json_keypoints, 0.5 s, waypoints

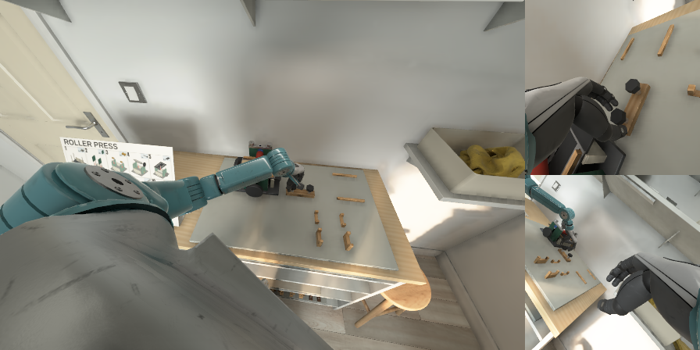R 451 -295 1164, 27 38 -88, 51 72 47, 40, tips 15 19 125, 24 74 126, 6 74 125. L 522 259 947, 0 0 -100, -100 -5 0, 42, tips 15 -19 124, 24 -75 125, 6 -75 125. Base. Head 41 47. Camera 90 52 1503, 51 45 -73, 66 -76 0
{"right": {"points": [418.6, -341.0, 1269.9, 435.5, -316.8, 1149.9, 465.9, -273.5, 1177.8], "thumb": [15.2, 19.3, 124.6], "index": [23.8, 74.0, 125.9], "middle": [6.5, 74.2, 125.5]}, "left": {"points": [521.8, 258.9, 1067.1, 491.0, 257.2, 947.1, 552.4, 260.4, 947.1], "thumb": [14.6, -18.6, 124.0], "index": [23.6, -75.1, 125.4], "middle": [6.4, -75.1, 125.5]}, "base": [0.0, 0.0, 0.000], "head": [0.714, 0.821]}

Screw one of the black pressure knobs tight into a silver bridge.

{"right": {"points": [418.4, -341.1, 1270.1, 435.3, -316.9, 1150.0, 465.8, -273.6, 1177.9], "thumb": [15.3, 19.4, 124.6], "index": [23.8, 73.8, 125.9], "middle": [6.4, 73.9, 125.5]}, "left": {"points": [521.5, 258.5, 1063.8, 496.2, 257.1, 943.8, 547.2, 259.7, 943.9], "thumb": [14.6, -23.6, 124.0], "index": [23.6, -70.1, 125.4], "middle": [6.4, -70.1, 125.5]}, "base": [-0.2, -0.2, 0.000], "head": [0.712, 0.821]}
